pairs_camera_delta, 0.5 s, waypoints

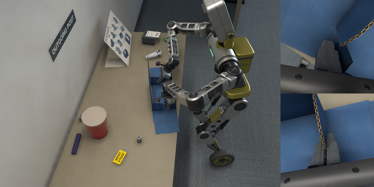R 134 -90 2057, -46 62 63, -7 -73 68, 2. L 188 90 1889, 8 68 73, -38 -66 65, 0. Base. Camera 1501, -8 -67 -73

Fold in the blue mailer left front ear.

R: position x=+0 y=+1 z=+0 rotation rx=-0.2 ry=-0.6 rz=-0.2 grip=-2 | L: position x=+28 y=-48 z=+40 rotation rx=+1.4 ry=+11.3 rz=+12.3 grip=+1 | base forward=+0 left=+0 turn_left=+0.0
